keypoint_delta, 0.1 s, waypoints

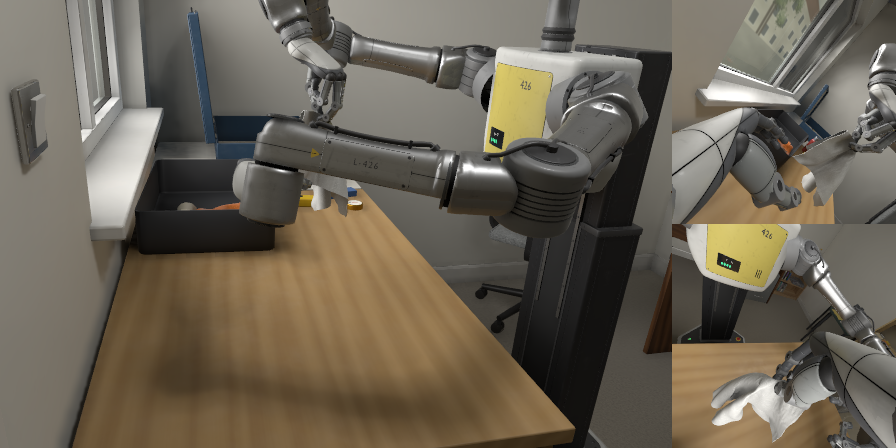R -21 197 1104, -7 100 4, 86 9 -50, 0, tips 18 49 132, 27 59 135, 6 57 134, -11 46 60. L -77 271 915, 45 28 85, 88 0 -47, 69, tips 12 -8 134, 25 -93 135, 7 -94 136, -11 -43 71. Base. Camera 551, 2 36 93, 100 -5 0

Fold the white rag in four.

R500500500t502521490i495487495m500490494r500500500 L501499500503502497494501501t501500500i500500500m500500500r500500500
